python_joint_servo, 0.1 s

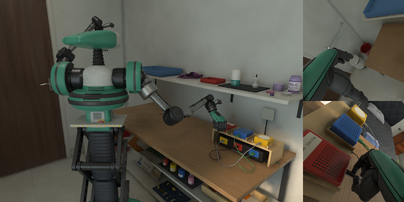R joints -17 38 55 84 1 -106 90, 96 -734 108, -1 2 -100, -83 -56 0, 0, tips 9 38 106, 19 53 110, 6 45 63, -10 43 56, -22 42 51. L joints 114 20 -54 79 68 -115 49, 482 79 626, 0 0 -100, -100 0 0, 96, tips 15 12 123, 21 -106 124, 4 -106 125, -13 -107 122, -28 -104 102. Torso joints 326. Base. Camera -1098 -318 636, 97 2 -26, 2 -100 -1
right.servo_j([-0.299, 0.661, 0.960, 1.464, 0.010, -1.849, 1.574])
right.gripper.move(0.000)
right.move_thumb(0.009, 0.038, 0.106)
right.move_index(0.019, 0.053, 0.110)
right.move_middle(0.006, 0.045, 0.063)
right.move_ring(-0.010, 0.043, 0.056)
right.move_little(-0.022, 0.042, 0.051)
left.servo_j([1.986, 0.355, -0.947, 1.374, 1.178, -2.011, 0.847])
left.gripper.move(0.096)
left.move_thumb(0.015, 0.012, 0.123)
left.move_index(0.021, -0.106, 0.124)
left.move_middle(0.004, -0.106, 0.125)
left.move_ring(-0.013, -0.107, 0.122)
left.move_little(-0.028, -0.104, 0.102)
torso.move(0.326)
base.move(0.000, 0.000, 0.000)

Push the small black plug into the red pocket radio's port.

right.servo_j([-0.299, 0.661, 0.956, 1.472, 0.009, -1.850, 1.572])
right.move_thumb(0.011, 0.042, 0.104)
right.move_index(0.020, 0.048, 0.107)
right.move_little(-0.021, 0.042, 0.051)
left.servo_j([1.986, 0.352, -0.949, 1.368, 1.176, -2.008, 0.844])
